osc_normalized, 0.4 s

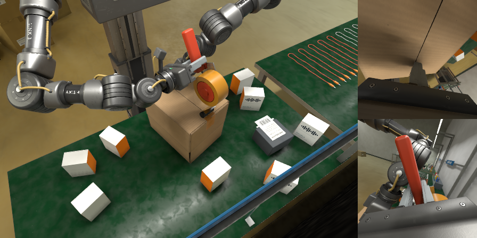R 474 5 434, -13 99 0, 87 11 47, 22. L 360 -24 250, -28 -41 -87, 23 -91 36, 0. Base. Camera 909 -367 875, -51 34 -79, 57 82 -2

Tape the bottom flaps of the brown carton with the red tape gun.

[-0.013, -0.002, -0.001, 0.006, -0.006, -0.001, 0.99, 0.069, 0.321, 0.055, -0.295, 0.111, 0.167, 1.00, 0.000, 0.000, 0.000]
